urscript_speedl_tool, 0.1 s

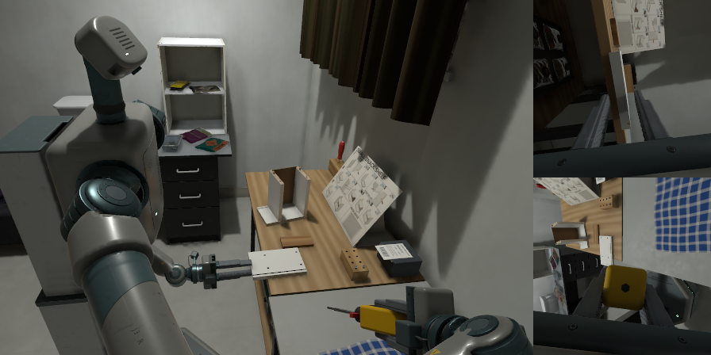R 236 516 398, -11 69 71, -3 71 -70, 42. L -30 901 898, 98 0 19, 0 -100 0, 40. Base. Camera 909, 2 50 87, 100 -4 0

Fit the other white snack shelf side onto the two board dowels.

speedl(in_tool([0.000, 0.000, 0.000, 0.00, 0.00, 0.00]), a=5) # right
rq_move(192) # right
speedl(in_tool([0.001, 0.001, 0.114, 0.00, 0.00, 0.00]), a=5) # left
rq_move(175) # left
set_base([0.000, 0.000, 0.00])
